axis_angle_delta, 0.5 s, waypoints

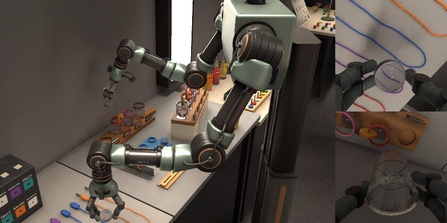R 599 -295 253, 37 -11 -92, 16 99 -5, 52, tips 0 -34 145, 12 35 147, -12 34 147. L 518 317 111, 0 1 -100, -100 -1 0, 36, tips 0 26 146, 12 -27 147, -12 -26 146. Base. Camera 293 1176 970, 3 -88 -48, -100 -3 0

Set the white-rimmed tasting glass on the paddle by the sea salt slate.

right position: 2.7 3.5 -11.5; rotation: 0.31 0.58 0.75 10.0; gripper: 3.7; thumb: 0.0 0.6 -0.1; index: 0.0 -0.6 -0.1; middle: 0.0 -0.6 -0.1
left position: 0.0 0.0 0.0; gripper: 2.1; thumb: 0.0 -0.5 -0.1; index: 0.0 0.3 -0.1; middle: 0.0 0.3 0.0
base: 0.0 0.0 0.0
